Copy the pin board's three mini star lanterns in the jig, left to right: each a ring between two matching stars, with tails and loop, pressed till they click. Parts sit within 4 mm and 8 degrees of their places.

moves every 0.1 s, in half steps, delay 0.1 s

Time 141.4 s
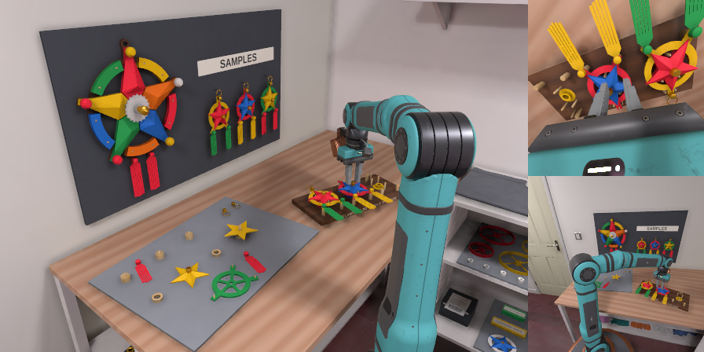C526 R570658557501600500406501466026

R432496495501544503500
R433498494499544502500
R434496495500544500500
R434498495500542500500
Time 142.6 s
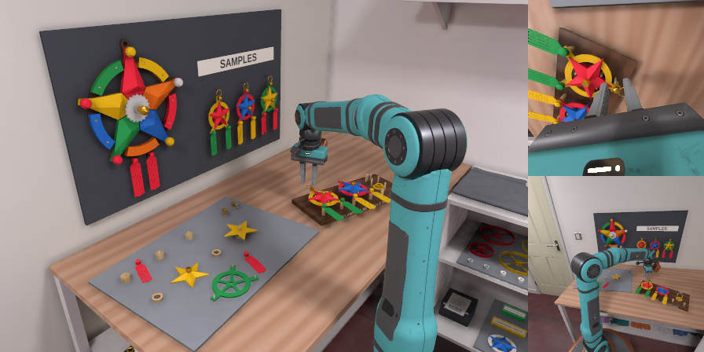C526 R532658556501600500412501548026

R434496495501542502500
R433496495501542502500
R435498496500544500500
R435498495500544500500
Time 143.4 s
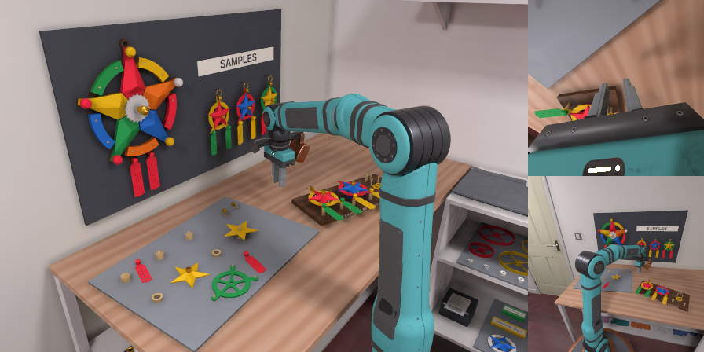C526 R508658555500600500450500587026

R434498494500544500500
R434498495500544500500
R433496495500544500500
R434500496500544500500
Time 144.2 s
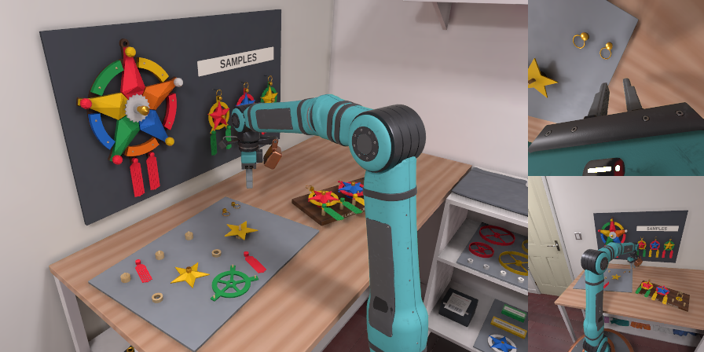C526 R483659554500600500504500600026

R428536495500530500500
R443546496500520500500
R465542497
R485538497500504502500
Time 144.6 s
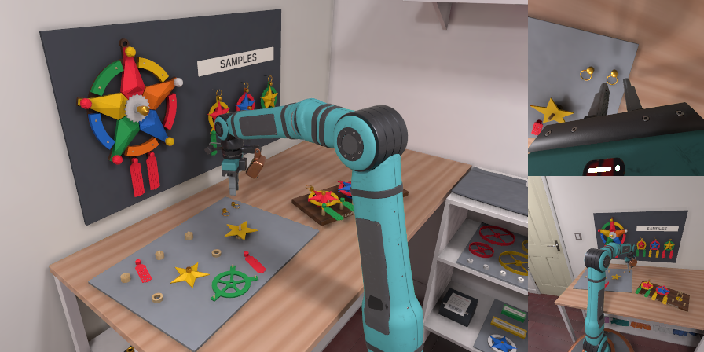C526 R472667553501600500519500598026

R495532497
hold
R500506498
hold
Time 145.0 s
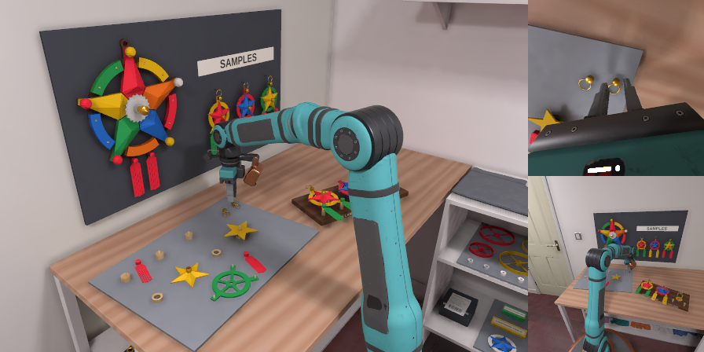C526 R471671553500600500519500598026

hold
R500504498500502500500
R500512498
R500520498500504500500
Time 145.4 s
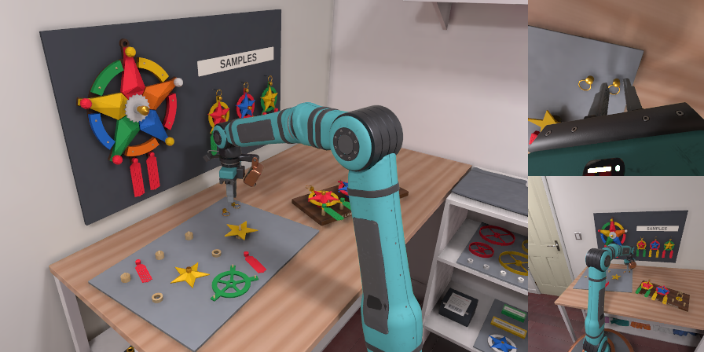C526 R471673553500600500520500598026

R500520498
R500516498
hold
hold
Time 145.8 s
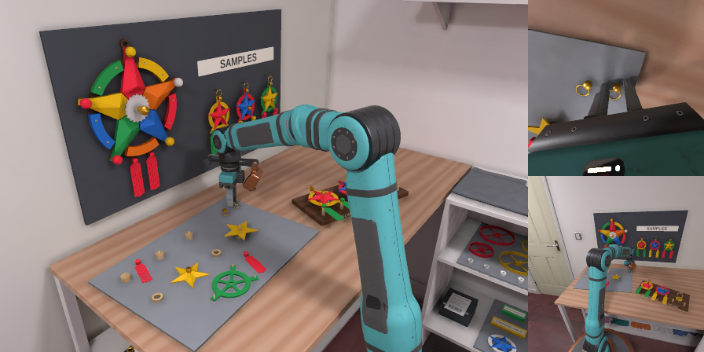C526 R471676553500600500521500598026

hold
R502498498502500500474
hold
hold
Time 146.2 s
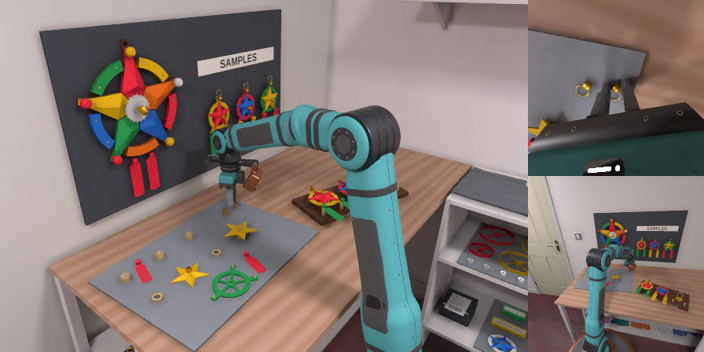C526 R471676553500600500521500598013

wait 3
R502480498
R504458499500498500500
R516428500
R534414505500494500500
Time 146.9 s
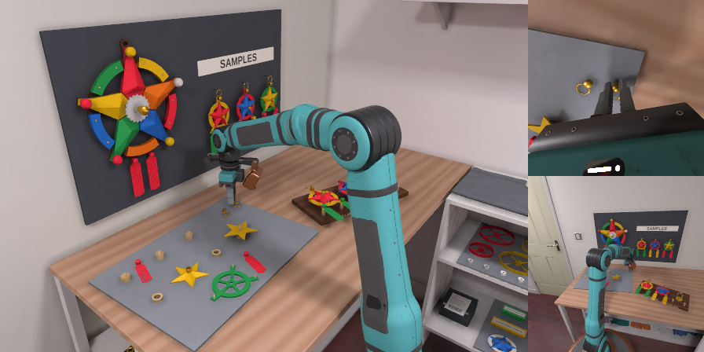C526 R471672553500600500521500598013

R551420510500484500500
R562440512500472500500
R559466512500462500500
R556478511500460500500
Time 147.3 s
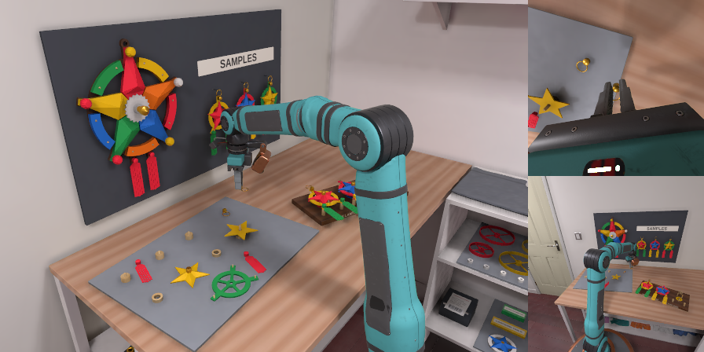C526 R481659556500600500506500600013

R549488509500458500500
R548492509500458500500
R546494507500456500500
R545494509502456498500
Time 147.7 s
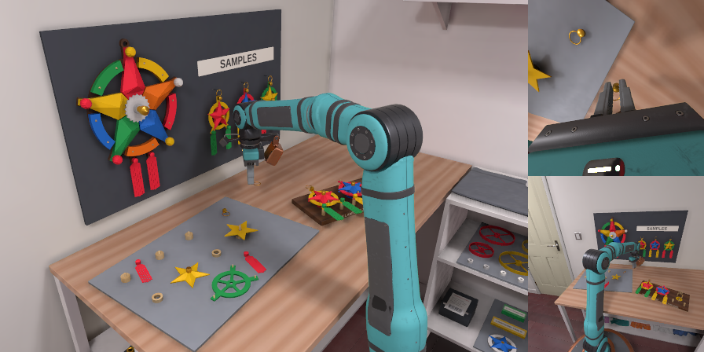C526 R489657558499600500482500598013

R545496508502456498500
R546498507502458499500
R548498509500458500500
R546496510500458500500
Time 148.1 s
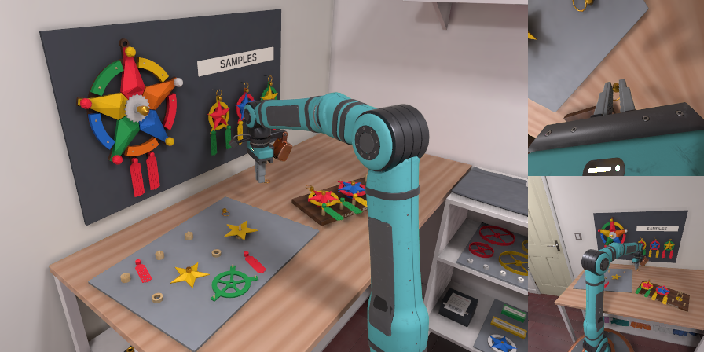C526 R498657560500600500453500588013

R545496509500456500500
R545496507500458500500
R546498509500458500500
R546498510501458498500
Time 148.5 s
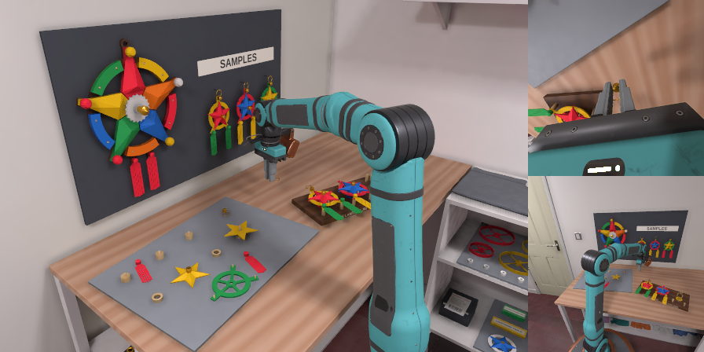C526 R505657561500600500433500574013

R547498509501456499500
R546496507501456499500
R546496507500458500500
R544496509500458500500
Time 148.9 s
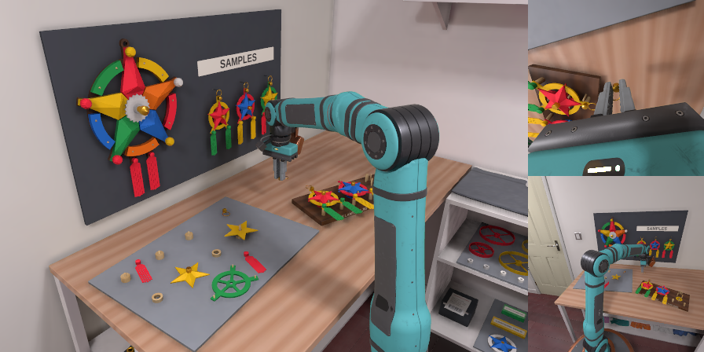C526 R514657564500600500415500553013

R545498511500458500500
R546498508500456500500
R547496509502456499500
R547496508502458499500
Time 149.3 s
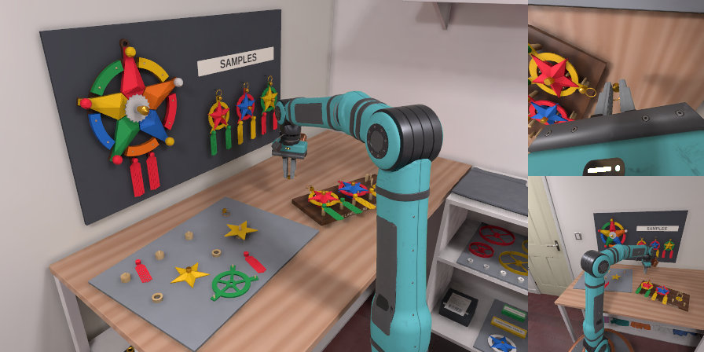C526 R522657566500600500404500528013

R545496507500458500500
R546498508500458500500
R545498509500456500500
R546498508500456500500
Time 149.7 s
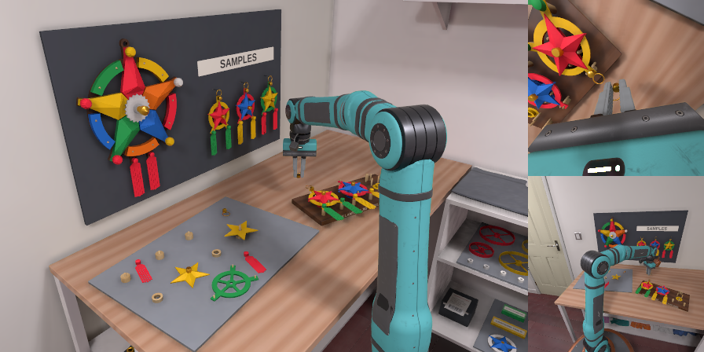C526 R532657568500600500400500497013

R546498509500458500500
R545498509500458500500
R545496510500458500500
R545496509500456498500
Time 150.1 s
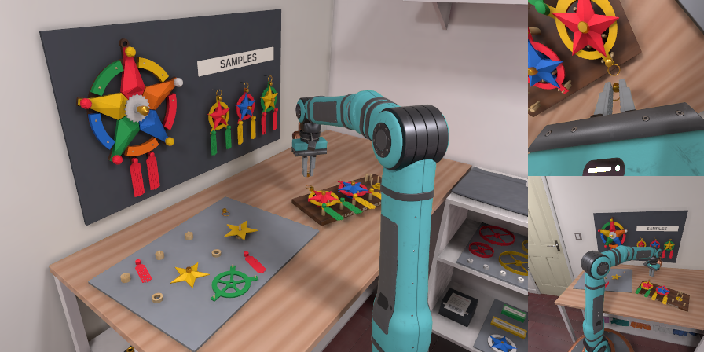C526 R539657570500600500404500473013

R548496509501456498500
R546498508500456500500
R548498507500458500500
R546498508500458500500
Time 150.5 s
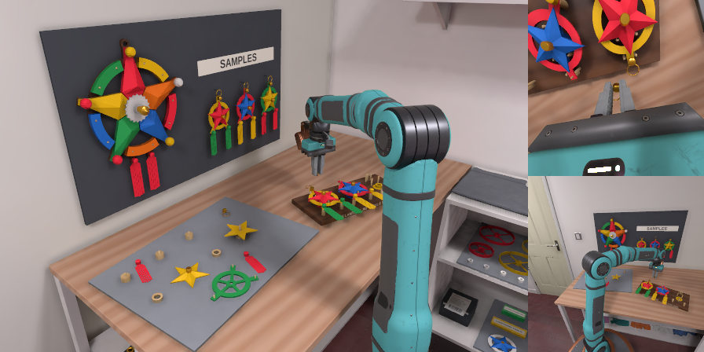C526 R547657572500600500415500448013

R547498509500458500500
R550500510500458500500
R560502513500460500500
R568504514501464499500
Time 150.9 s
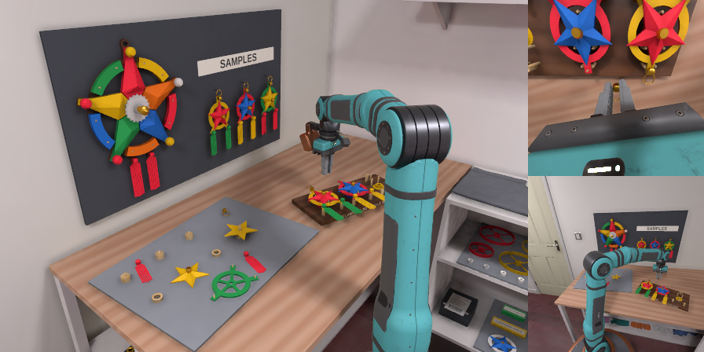C526 R557658574500600500434500425013

R564506513502476499500
R550510509502486499500
R535516504
R521520502
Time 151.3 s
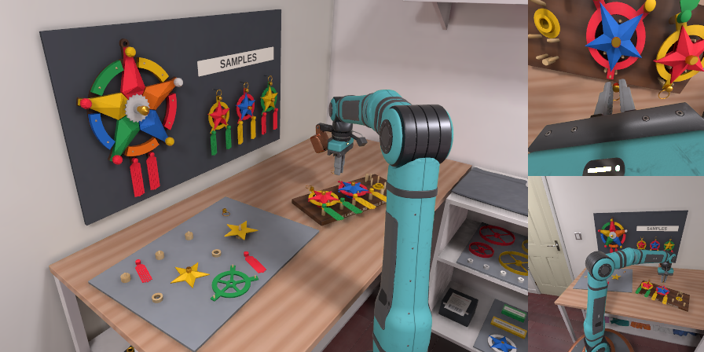C526 R567660576500600500444500417013

R512514499
hold
hold
hold
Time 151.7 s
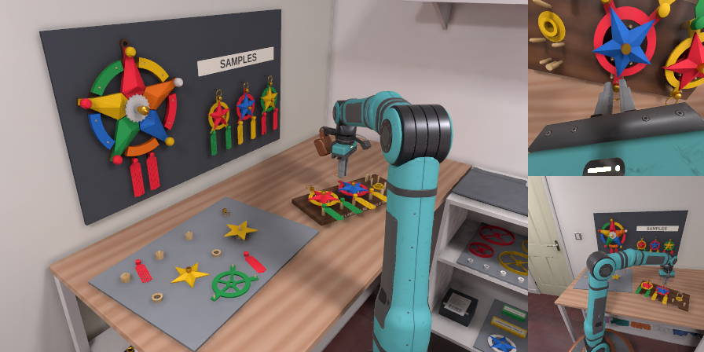C526 R568662577501600500444501417013

R501502497499504503500
R499506498499508503500
R499510498
R500510497
